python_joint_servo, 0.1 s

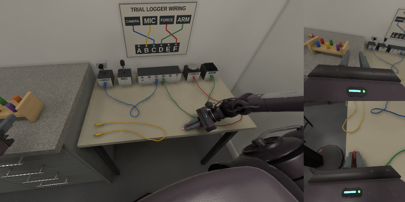R joints 17 101 -65 106 -12 44 -142, 349 -355 18, 26 74 -61, 94 -33 0, 10. L joints -26 54 28 142 -27 -31 -107, 506 261 277, 95 -20 -23, -20 -98 1, 29. Torso joints 684. Base. Head -26 48. Camera 124 -36 594, 60 -30 -74, -44 -90 0
right.servo_j([0.298, 1.768, -1.134, 1.846, -0.208, 0.768, -2.472])
right.gripper.move(0.010)
left.servo_j([-0.455, 0.941, 0.487, 2.484, -0.480, -0.536, -1.860])
left.gripper.move(0.029)
torso.move(0.684)
base.move(0.000, 0.000, 0.000)
head.move(-0.459, 0.831)

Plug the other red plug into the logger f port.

right.servo_j([0.364, 1.846, -1.153, 1.905, -0.197, 0.778, -2.403])
right.gripper.move(0.000)
left.servo_j([-0.458, 0.939, 0.487, 2.484, -0.477, -0.535, -1.865])
torso.move(0.685)
head.move(-0.457, 0.831)
